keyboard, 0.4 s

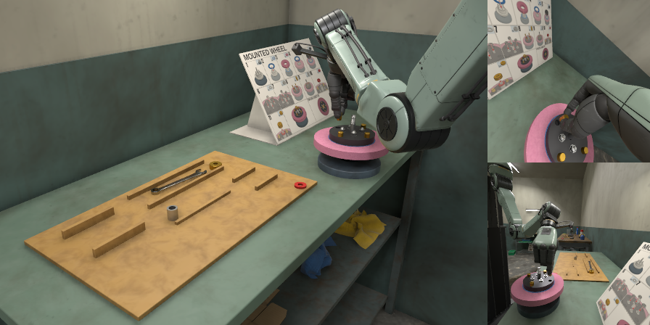R 263 344 1119, 2 100 2, 60 -3 80, 2, tips 19 40 148, 22 67 150, 8 54 75, -14 52 67. Base. Camera 493, 0 41 91, 100 0 0

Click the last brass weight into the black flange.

> f13 k1 x1 thumb 1 0 -1
